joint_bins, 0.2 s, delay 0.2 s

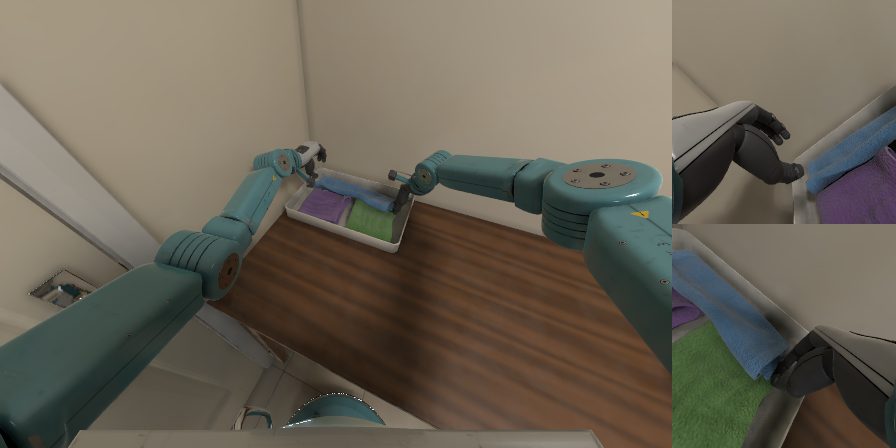R joints 91 21 -116 50 90 -41 58, 667 -197 838, -15 26 -95, 94 -27 -22, 0, tips 16 38 123, 17 54 124, 6 44 64. L joints 63 -5 -13 39 -149 30 157, 768 56 930, 45 -23 -87, -80 34 -50, 43, tips 15 -18 125, 21 -76 125, 4 -76 125. Torso joints 301. Base. Head 0 49. Camera 149 0 1354, 66 0 -75, 0 -100 0

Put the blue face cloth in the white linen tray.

127 127 130 122 131 127 122 1 128 128 128 128 128 128 128 128 128 128 128 128 128 128 128 128 116 128 128 128 128 128 128 128 128 128 128 128 128 128 128 128
